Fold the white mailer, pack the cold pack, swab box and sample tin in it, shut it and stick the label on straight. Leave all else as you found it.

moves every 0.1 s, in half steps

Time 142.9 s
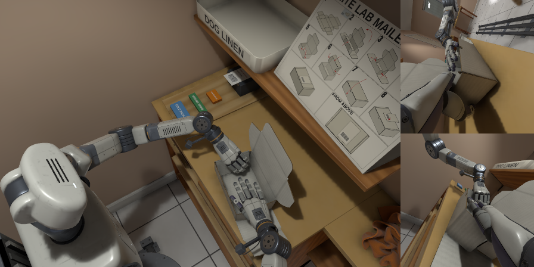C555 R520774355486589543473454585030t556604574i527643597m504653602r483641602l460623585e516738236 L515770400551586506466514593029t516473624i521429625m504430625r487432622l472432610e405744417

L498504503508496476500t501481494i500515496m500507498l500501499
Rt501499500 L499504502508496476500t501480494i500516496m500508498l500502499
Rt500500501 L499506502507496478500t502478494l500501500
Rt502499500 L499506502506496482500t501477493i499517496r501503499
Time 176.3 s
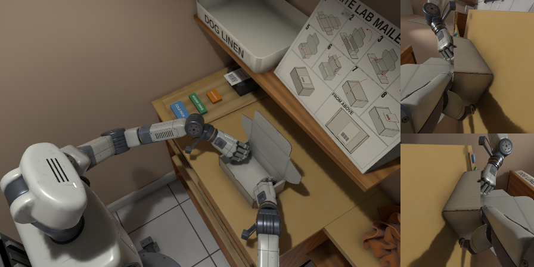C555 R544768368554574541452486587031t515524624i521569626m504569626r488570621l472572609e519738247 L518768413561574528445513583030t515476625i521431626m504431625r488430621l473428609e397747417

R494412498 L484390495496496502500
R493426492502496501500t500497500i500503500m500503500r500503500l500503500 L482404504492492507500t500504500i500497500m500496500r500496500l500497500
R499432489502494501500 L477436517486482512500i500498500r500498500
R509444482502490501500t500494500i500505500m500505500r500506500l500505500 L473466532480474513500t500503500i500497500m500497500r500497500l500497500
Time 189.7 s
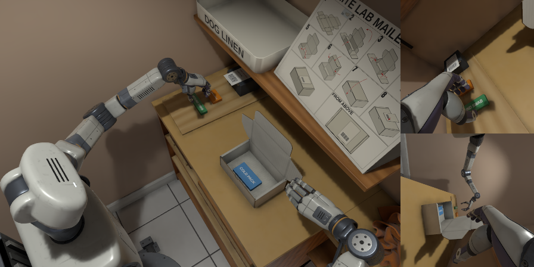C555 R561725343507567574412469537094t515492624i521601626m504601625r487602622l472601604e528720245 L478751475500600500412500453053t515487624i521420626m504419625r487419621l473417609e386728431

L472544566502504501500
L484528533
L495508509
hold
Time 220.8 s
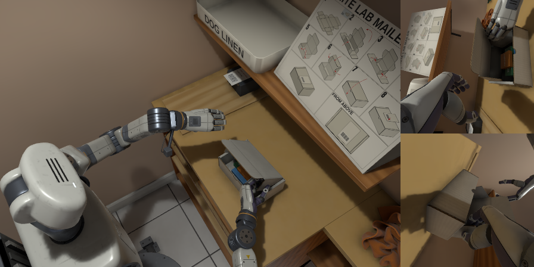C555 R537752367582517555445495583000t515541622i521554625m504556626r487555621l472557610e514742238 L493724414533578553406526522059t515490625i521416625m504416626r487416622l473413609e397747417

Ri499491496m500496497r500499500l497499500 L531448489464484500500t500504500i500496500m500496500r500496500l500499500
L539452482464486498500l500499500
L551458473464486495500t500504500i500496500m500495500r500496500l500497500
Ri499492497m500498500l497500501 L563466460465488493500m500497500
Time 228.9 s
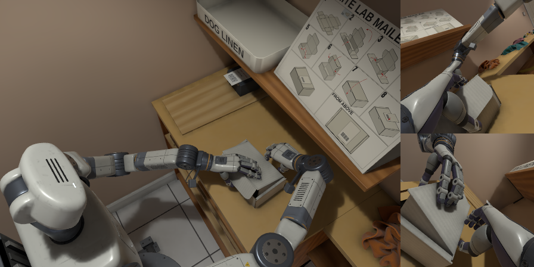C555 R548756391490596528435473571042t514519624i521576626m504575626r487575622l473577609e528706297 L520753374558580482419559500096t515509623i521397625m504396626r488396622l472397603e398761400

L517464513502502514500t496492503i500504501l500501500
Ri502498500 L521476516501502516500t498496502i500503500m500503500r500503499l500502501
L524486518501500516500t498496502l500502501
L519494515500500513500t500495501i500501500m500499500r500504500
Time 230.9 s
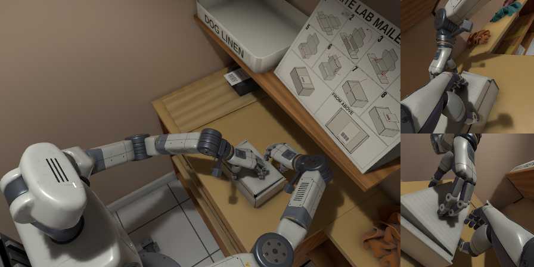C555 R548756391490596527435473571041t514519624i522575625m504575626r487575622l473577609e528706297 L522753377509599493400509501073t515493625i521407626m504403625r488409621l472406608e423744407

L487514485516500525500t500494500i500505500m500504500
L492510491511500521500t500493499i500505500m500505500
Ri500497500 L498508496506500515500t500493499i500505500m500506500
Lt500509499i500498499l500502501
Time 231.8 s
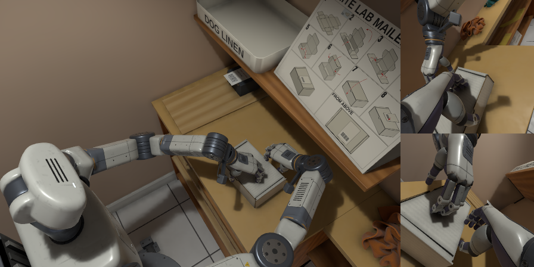C555 R548756391490596527435473571041t514519624i521575625m504575626r487575622l473577609e528706297 L520755375497600501400497501074t515497624i521409625m504406625r488409621l472408608e429740406

Lm501507501
Lm500506500
Lm500504500
hold
Ri499499500 Lm500501500
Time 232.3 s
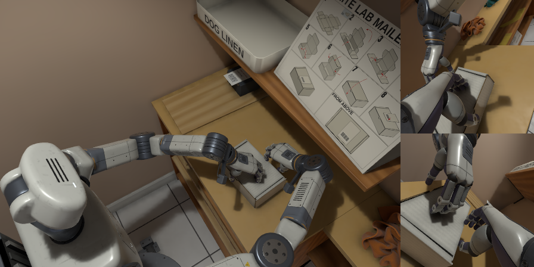C555 R548756391490596527435473571041t514519624i521574626m504575626r487575622l473577609e528706297 L520755376497600501400497501071t515497624i521409625m504413625r488409621l472408608e429740406

R501506498498500499500 L500504500499500502500m500500501
R501510498497498498500 L498508499498500503500m500499500
R501512498 L497508498
L498510499m500498500
R502512501497500500500 Lm500499501
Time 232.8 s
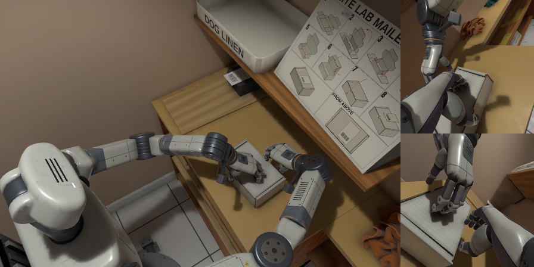C555 R548756391490596527434474571041t514519624i520575625m504575626r487575622l473577609e527706297 L520755375497600500400497500072t515497624i521409625m504411625r488409621l472408608e428740406

Lm500499501
Ri501498500 L500508500499502504500m500498501
hold
Lm501498501
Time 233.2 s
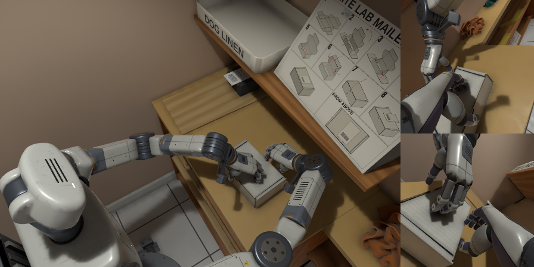C555 R548756391490596526435473571042t514519624i521575625m504575626r487575622l473577609e527706297 L519755375496600500400496501072t515497624i521409625m503410625r488409621l472408608e429740406

R500512500 L498496499498498499500t500503500i500498500m501495501r500497500l500497499
L488460499503492487500m501494501
L483432499504490478500m501495501
Ri501497500 L484442501505492481500m500499500
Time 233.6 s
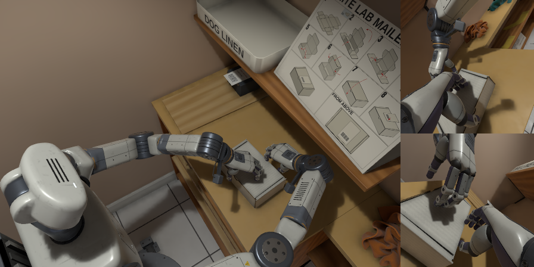C555 R548756391489596527435473571042t514519624i521576625m504575626r487575622l473577609e527706297 L518748375504600502400504497078t515499624i521407625m504405626r488406621l473405607e427740407

Lm500502499
hold
hold
L503500500
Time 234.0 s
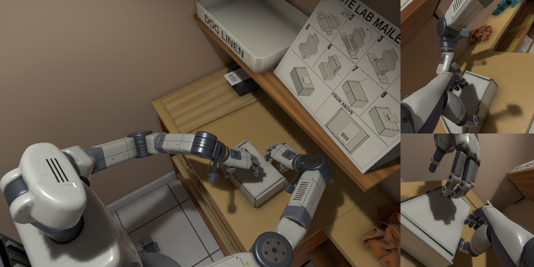C555 R548756391490596527435473571042t514519624i521576625m504575626r487575622l473577609e527706297 L517745375507600503400507496078t515500624i521407625m504407625r488406621l473405607e426740408

hold
Li500499500
Lt500502500i499497500m500509499r500503500
Ri501497500 Lt500506500i497493500m500526489r499520496l501512503
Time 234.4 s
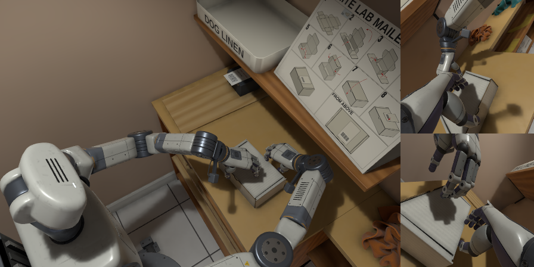C555 R548756391490596527435473571042t514519624i521575625m504575626r487575622l473577609e527706297 L517745375507600503400507496077t515501624i520405625m504413624r488408621l473405607e427740408

Lt500510499i496490499m501544468r501544478l504537498
Lt500510499i496491499m502537455r502547455l507555474
Lm502520464r502529453l505540455
Ri500496500 Lr501508472l501516459
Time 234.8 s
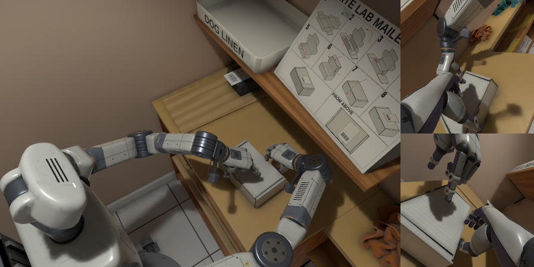C555 R548756391490596527435473571042t514519624i521575626m504575626r487575622l473577609e527706297 L517745375507600503400507496071t515512623i516396624m506456578r490459573l479463574e427740408

Lm500501494r501501492l500500481
Lr500500498l500499492
Lr500500498l500499497
Lr500500498l500499497
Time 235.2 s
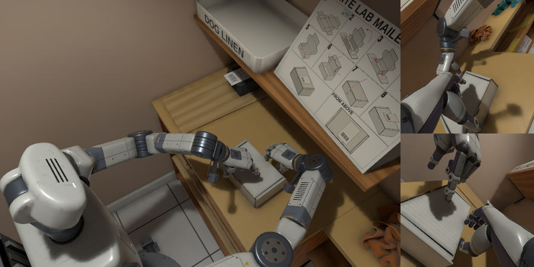C555 R548756391490596527435473571041t514519624i521575626m504575626r487575622l473577609e527706297 L517745375507600503400507496071t515512623i516396624m506456574r490459568l478461561e427740408

R502506497498500499500i501496499m500499500l500499500 L498500516500498497500t500486501i499509501r500500497
R509490489502500501500i501495499 L490498555502496491500t500484501i499512501
R516478479505500504500t501502500i500497500r500498500l500498500 L482496592504492485500t500486500i500511500
R520470467506500505500t501507499i499497500m500498499l500498500 L477494611505490481500t500488500
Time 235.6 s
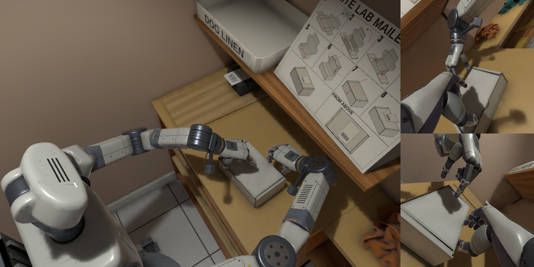C555 R550754388488595528435471571038t515520624i521572625m504574626r487574622l473576609e528706295 L515744387513599504401514493047t515496624i515410626m506456574r490459566l478461560e421741412

R519476459505500504500t501511498i499497499m500497499r500496500l500496500 L476492610506490479500t500485500i500508499
R519486452503500502500t500499500i500499500m500499500 L476494610506492479500t500486500i500511500
R521494450t500501500i500498500m500499500r500495500l500496500 L477494611505492481500t500489500i500512500
R519496449500500503500t500499501i500498501m500496500e511492453 L477494611505492481500t500491500i500512500
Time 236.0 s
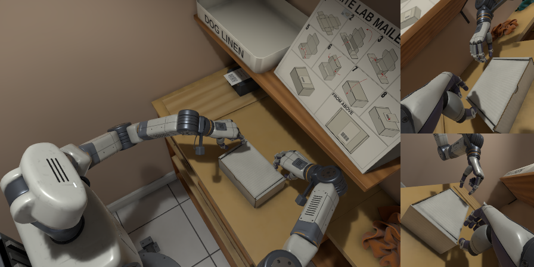C555 R554751379487594530436468570031t515524624i521569625m504572625r487570622l473572609e531706287 L511743408526596509405527488026t515480624i515422625m506456574r490459566l478461560e406742419

R516496449498502503500t500502500i500496500r500495500l500495500 L476494613504490478500t500493500i500512500
R513496447495502504500t500502500i500496500m500496500 L476494610504490478500t500499500i500504500
R509496449492504504500t500503500i500495500m500496500r500495500l500495500 L476496610506490479500t500501500i500503500
R505498451489506504500i500496500m500496500r500496500l500496500 L477496611506490479500t500499499i500504499
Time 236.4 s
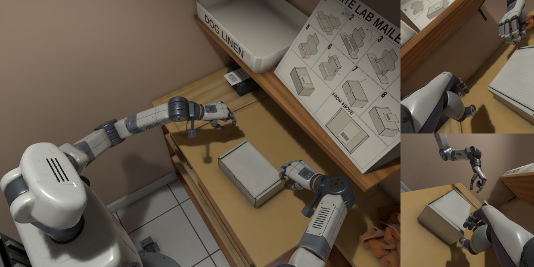C555 R556750369485595527438470572023t515527624i521564625m504566625r487564622l473566609e533704278 L507741430539591514410541483019t515477624i515430626m506457574r490459566l478461560e393742422

R500498454486508505500t500508500i500496500m500496500r500495500l500495500 L479500610506490479500t501492498i501510498m500500498r500500498l501500498
R495498461484508505500t500503500i500496500m500496500r500496500l500496500 L479504610505490476500t500501500i500501500m501500500r500501500l501500500
R493498467484508505500t500503500i500496500m500496500r500495500l500495500 L480506611505488476500t500497500i500503500m500500499r500500499l501500500
R491500473484506505500t500503500i500496500m500496500 L480512611507488475500t499503501i499498501m500500501r500500501l500500501
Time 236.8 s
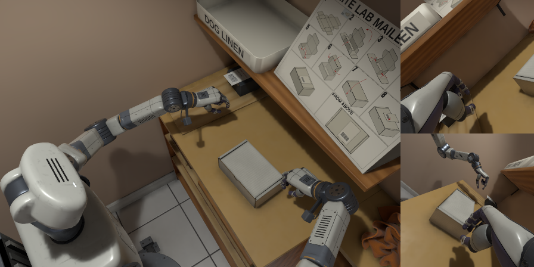C555 R555750362484597518443476578013t515532624i521559625m504561625r487558622l473560609e534702271 L503741451551584520419554478013t515473624i516435625m506457573r490460565l479461559e383741423

R490500477485506503500i500495500m500496500r500495500l500495500 L482514612507488475500t500495499i500505499m499500500r500500499l500500499
R489500479483508502500t499503500i500495500m500496500r500495500l500495500 L483518611506488472500t500501500i500498500m500500501r500500501l500500501
R491500483485506503500t499503500i500495500m500496500r500495500l500495500 L484520609506486472500i500498500
R494500488490504503500t500503500i500495500m500495500r500496500l500496500 L486524607506486472500t500502501
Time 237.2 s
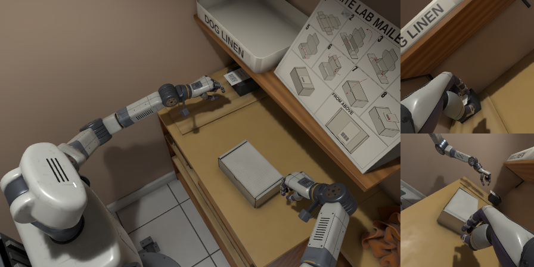C555 R553750357482598509447483583004t515536624i521553626m504556625r487553622l473555609e535700267 L500745473563573528432569475013t515473624i516434625m506457574r490460566l479461560e379741424

Rt500503500m500495500 L489526603506488472500
Rt500504500m500495500 L489528603508486470500
L487526596508486473500e512436537
Rt500504500 L490516563
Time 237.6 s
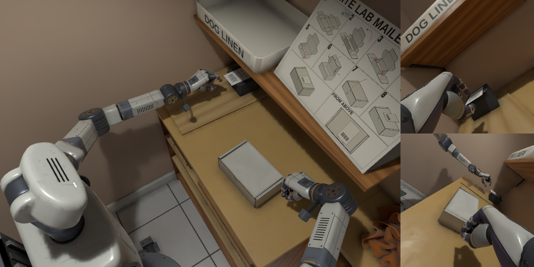C555 R553750357482598508447483583000t515539624i521551626m504551625r487551622l473553609e535699267 L498749492572559537447581473014t515474624i516433625m506457574r490460566l479461560e379732429

L496504525503498492500
Rt501504499i500497499m500499500
Rt501509497i500494498m500497499
Rt501507497i500495498m500498499
Rt500503499i500497499m500499500
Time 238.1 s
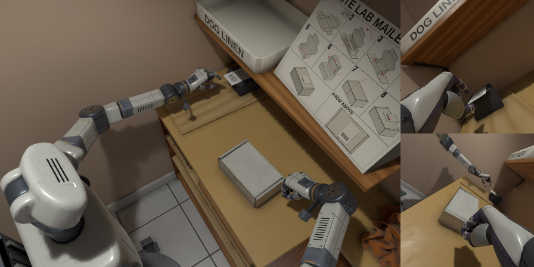C555 R553750357482598508447483583000t515542624i521551626m504549625r487551622l473553609e535699267 L498749493573557537449582474014t515474624i516433625m506457574r490460566l479461560e380730430

L506504502
Ri499497499 L527516514
L549526525
L558526529
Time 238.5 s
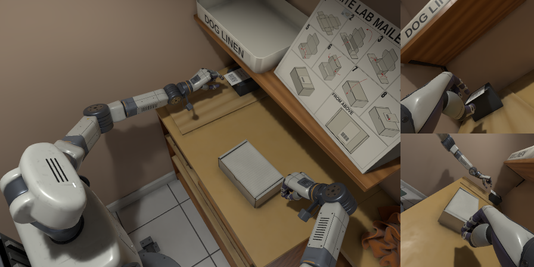C555 R553750357482598508447483583000t515541624i521551626m504549625r487551622l473553609e535699267 L503752496573557537449582474014t515474624i516433625m506457574r490460566l479461560e387728431

L554518529
L541508522
L531504516
hold
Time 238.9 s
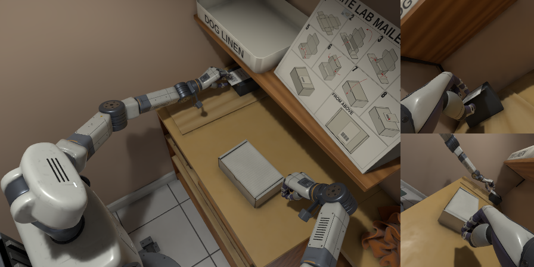C555 R553750357482598508447483583000t515541624i521551626m504549625r487551622l473553609e535699267 L511754500573557537449582474014t515474624i516433625m506457574r490460566l479461560e401724430

L506502505
hold
R500500500
Lt500498500
Lt500495500i500503500
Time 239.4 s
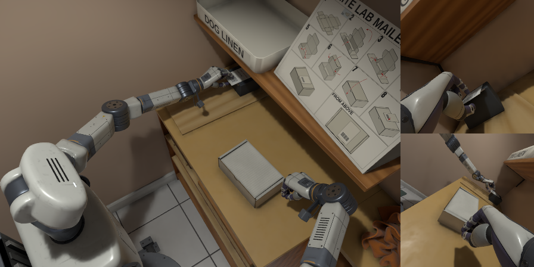C555 R553750357482598508447483583000t515541624i521551626m504549625r487551622l473553609e535699267 L512755501573558537449582474014t515473624i516433625m506457574r490460566l479461560e403724430

Lt500495500
Lt500495500i500503500
Lt500496500i500503500
Lt500496500i500503500
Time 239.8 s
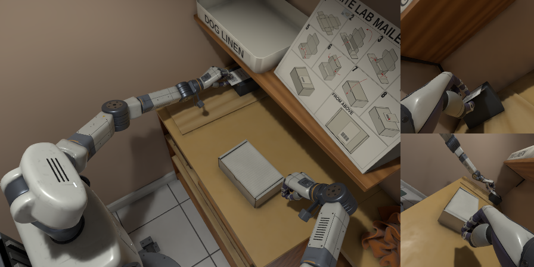C555 R553750357482598508447483583000t515541624i521551626m504549625r487551622l473553609e535699267 L512755501573558537449582474006t515467624i516437625m506457574r490460566l479461560e403724430

Lt500496500i500504500
Lt500496500i500504500
Lt499496500i500504500
Lt499496500i500504500
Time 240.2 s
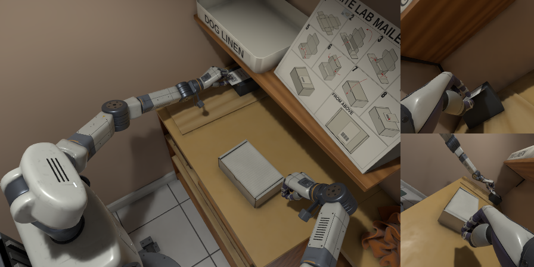C555 R553750357482598508447483583000t515541624i521551626m504549625r487551622l473553609e535699267 L512755501573558537449582474000t515463624i516441625m506457574r490460566l479461560e403724430

Lt500496500i501504500
Lt500495500i500504500
Lt501496498i501504498l500500499
Lt501488495i502512495m500500497r500500497l500500498
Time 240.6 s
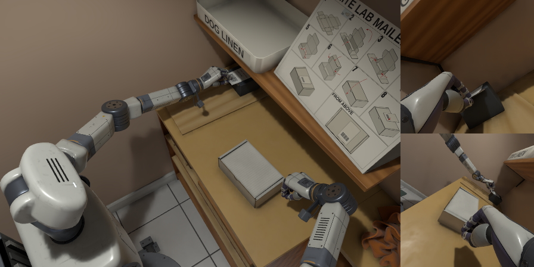C555 R553750357482598508447483583000t515541624i521551626m504549625r487551622l473553609e535699267 L512754501573557537449582474000t515459625i516444626m506457574r490460566l479461560e403724430

Lt502482491i503519491l501500497
L500494500t502483492i504520491m500500497r500500497
L503486500t502484493m500500497r500500497l501499497
L509462505m500500497r500500497
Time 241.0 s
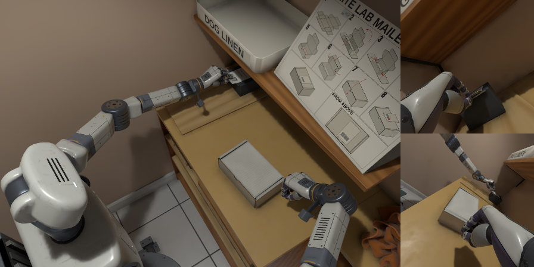C555 R553750357482598508447483583000t515541624i521551626m504549625r487551622l473553609e535699267 L512753501573557537449582474000t515456623i516445625m506456570r490460562l479460556e403723430

L521434511t502485494m500500497r500500497l500500498
L526410512m500500497r500500497l500500498
L521404509m500500497l500500498
L491420495m500500497r500499497l500499498
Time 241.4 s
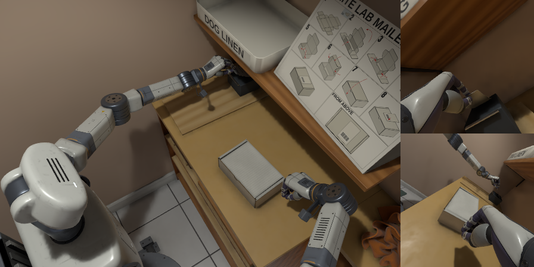C555 R553750357482598508447483583000t515541624i521551626m504549625r487551622l473553609e535699267 L517739503573558537449582474000t515455623i516446624m507456567r490460559l479460553e404716432

L456442479
L434466462m500499497l500499498
L435476450
L445484440t502486494r500499499l500499499
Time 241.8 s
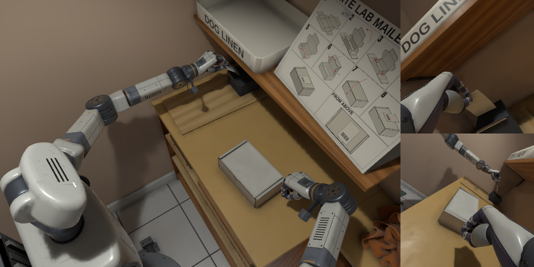C555 R553750357482598508447483583000t515541624i521551626m504549625r487551622l473553609e535699267 L507730497572558538449582473000t515455623i516446624m507455563r490459557l478459551e388722433

L459486426
L471488412498498499500
L485492405r499498499
L495494405500496500500
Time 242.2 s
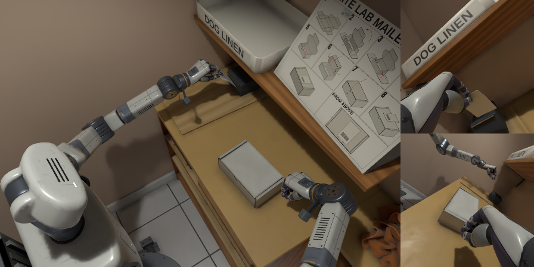C555 R553750357482598508447483583000t515541624i521551626m504549625r487551622l473553609e535699267 L500728481572558538449581473000t515455623i516446624m507455563r490458556l478458551e381742423

L504496402501496498500
L510498402
L511500400500496500500
L513498401
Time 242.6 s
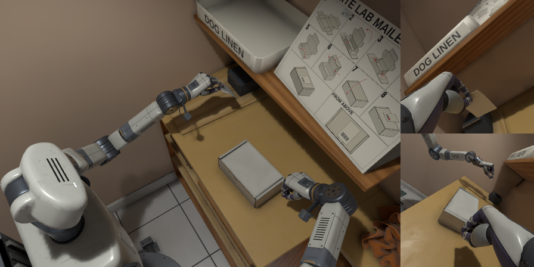C555 R553750357482598508447483583000t515541624i521551626m504549625r487551622l473553609e535699267 L502728462571558540450582472000t515455623i516446624m507455563r490457556l478458551e385756410

L513500401500496500500
L514500400
L511500400498498499500
L511498400500498500500
